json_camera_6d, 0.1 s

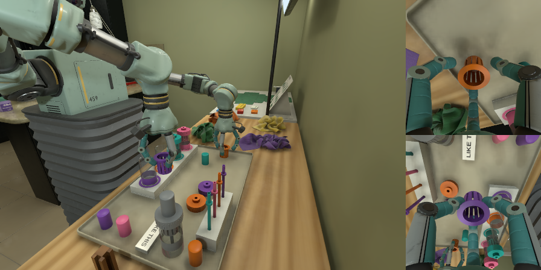R -110 68 521, 2 92 39, -68 -27 68, 34, tips 0 -25 146, 21 12 146, -23 13 146. L 97 60 843, 2 92 39, -33 37 -87, 65, tips 0 41 147, 35 -20 147, -35 -20 147. Base. Camera 431, -2 -92 -39
{"right": {"position": [-0.110, 0.068, 0.521], "rotation": [-0.734, 0.277, -0.620, -0.679, -0.271, 0.682], "gripper": 0.034, "thumb": [0.000, -0.025, 0.146], "index": [0.021, 0.012, 0.146], "middle": [-0.023, 0.013, 0.146]}, "left": {"position": [0.097, 0.060, 0.843], "rotation": [0.943, 0.112, -0.315, -0.333, 0.371, -0.867], "gripper": 0.065, "thumb": [0.000, 0.041, 0.147], "index": [0.035, -0.020, 0.147], "middle": [-0.035, -0.020, 0.147]}, "base": [0.000, 0.000, 0.000]}

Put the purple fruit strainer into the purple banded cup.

{"right": {"position": [-0.152, 0.038, 0.558], "rotation": [-0.498, 0.347, -0.795, -0.867, -0.184, 0.463], "gripper": 0.019, "thumb": [0.000, -0.016, 0.143], "index": [0.009, 0.005, 0.141], "middle": [-0.011, 0.007, 0.142]}, "left": {"position": [0.097, 0.060, 0.843], "rotation": [0.943, 0.112, -0.315, -0.334, 0.371, -0.867], "gripper": 0.065, "thumb": [0.000, 0.040, 0.147], "index": [0.035, -0.021, 0.147], "middle": [-0.035, -0.020, 0.147]}, "base": [0.000, 0.000, 0.000]}
